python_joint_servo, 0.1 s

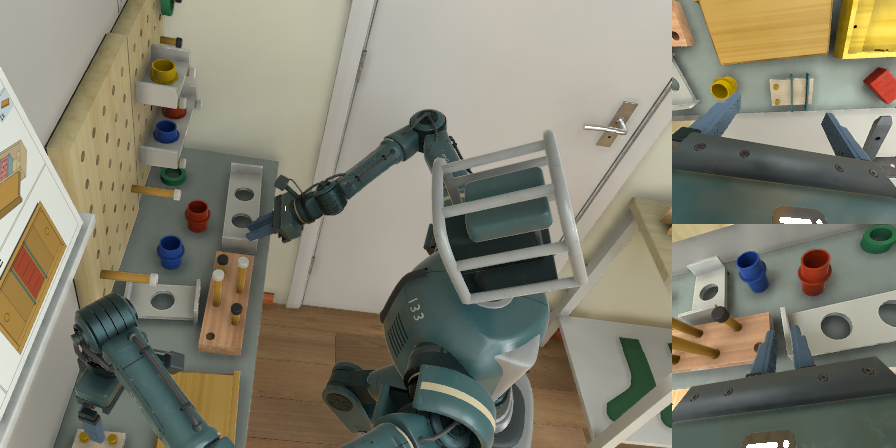R joints 89 68 -109 126 30 -44 -111, 497 -216 82, 73 25 -63, 32 -95 0, 20. L joints 114 50 -101 80 104 -101 29, 511 328 243, 0 0 -100, 0 100 0, 110. Torso joints 250. Base. Camera 228 693 1133, 6 -69 -72, -94 -28 18
right.servo_j([1.559, 1.180, -1.898, 2.206, 0.519, -0.762, -1.941])
right.gripper.move(0.020)
left.servo_j([1.996, 0.880, -1.755, 1.394, 1.811, -1.761, 0.512])
left.gripper.move(0.110)
torso.move(0.250)
base.move(0.000, 0.000, 0.000)

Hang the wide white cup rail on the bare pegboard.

right.servo_j([1.592, 1.175, -1.932, 2.206, 0.531, -0.762, -1.942])
